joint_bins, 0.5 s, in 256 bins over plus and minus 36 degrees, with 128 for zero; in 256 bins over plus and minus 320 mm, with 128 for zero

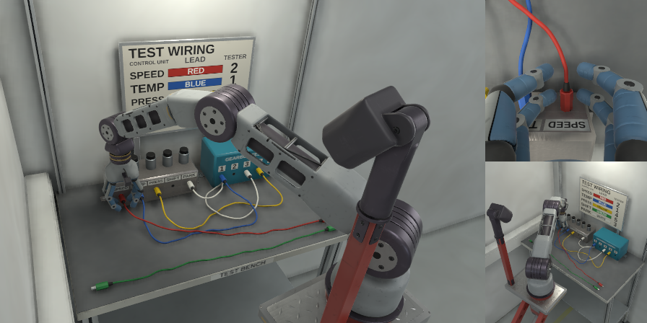R joints -26 65 57 3 61 -60, 853 331 57, -7 1 -100, 9 100 1, 26, tips 18 -22 147, 18 21 147, -18 21 147, -18 -20 147. Torso joints 535. Base. Camera -125 626 905, 67 -49 -56, -53 -84 10

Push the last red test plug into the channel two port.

126 99 170 129 114 135 55 128 128 128 128 128 128 128 127 128 128 128 128 128 128 128 128
